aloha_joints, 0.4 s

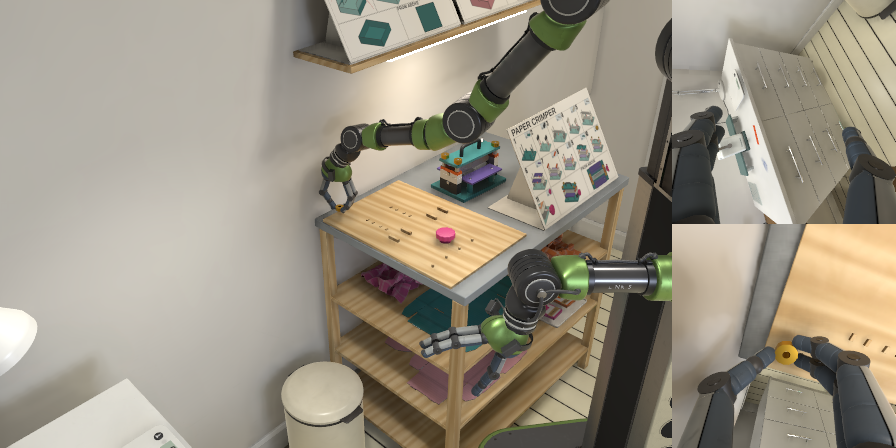R joints 41 29 47 14 -38 159, 548 -607 45, 0 1 -100, -88 47 0, 18, tips 0 -17 145, 12 18 146, -12 17 147. L joints -5 -26 121 0 -84 0, 417 191 138, 76 -7 -65, -64 6 -76, 126, tips 0 75 145, 12 -74 147, -12 -74 147. Torso joints 778. Base. Camera 677 1037 996, -6 -85 -52, -99 10 -6
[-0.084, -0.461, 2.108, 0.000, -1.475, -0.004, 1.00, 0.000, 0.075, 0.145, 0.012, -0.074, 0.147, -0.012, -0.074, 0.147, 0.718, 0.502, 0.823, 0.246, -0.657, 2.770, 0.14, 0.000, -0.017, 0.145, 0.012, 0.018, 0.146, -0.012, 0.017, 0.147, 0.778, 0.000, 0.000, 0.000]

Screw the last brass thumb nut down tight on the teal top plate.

[-0.087, -0.461, 2.109, 0.000, -1.476, -0.001, 1.00, 0.000, 0.075, 0.145, 0.012, -0.074, 0.147, -0.012, -0.074, 0.147, 0.896, 0.396, 1.124, 0.411, -0.976, 2.472, 0.01, 0.000, -0.010, 0.142, 0.012, 0.012, 0.145, -0.012, 0.010, 0.145, 0.778, 0.000, 0.000, 0.000]
